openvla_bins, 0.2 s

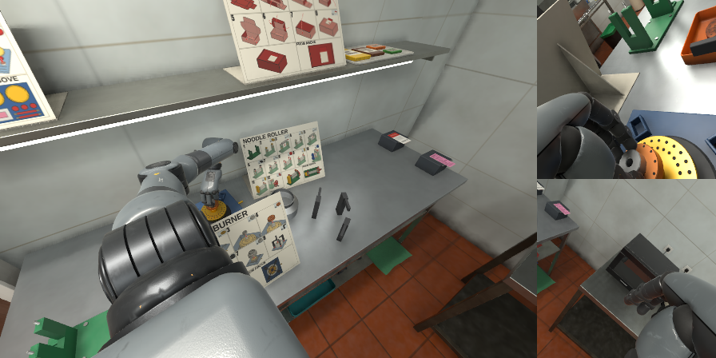R 567 190 62, 0 73 68, 81 -40 43, 96, tips 17 -13 122, 29 106 123, 6 107 125, -18 107 121. L -239 87 860, 0 74 68, 7 -68 73, 21, tips 17 -29 123, 25 -68 125, 6 -65 125, -14 -43 56. Base. Head 54 43. Camera 768, 0 -73 -68

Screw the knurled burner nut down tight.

128 128 128 128 128 128 255 128 128 128 128 128 128 128 128 128 128 128 128 128 128 128 128 124 125 59 128 129 128 128 127 128 128 127 128 128 128 128 128 128 128 128 128
